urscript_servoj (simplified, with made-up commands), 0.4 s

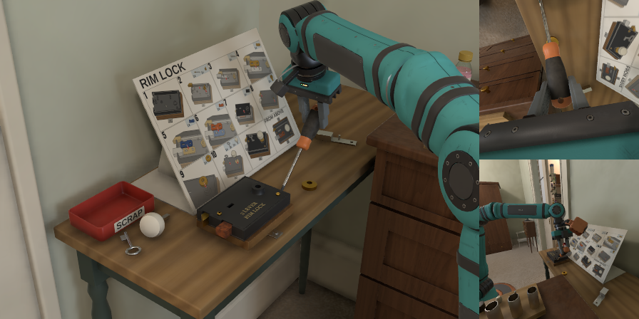R joints 5 10 84 -14 77 58, 795 -110 161, 13 -24 -96, 87 50 0, 32. Base. Camera -201 497 725, 79 -35 -50, -40 -92 1
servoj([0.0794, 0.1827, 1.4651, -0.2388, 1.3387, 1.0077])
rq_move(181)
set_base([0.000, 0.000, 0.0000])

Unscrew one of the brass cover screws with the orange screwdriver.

servoj([0.0650, 0.1726, 1.4222, -0.1517, 1.4439, 1.0030])
rq_move(202)
set_base([0.000, 0.000, 0.0002])
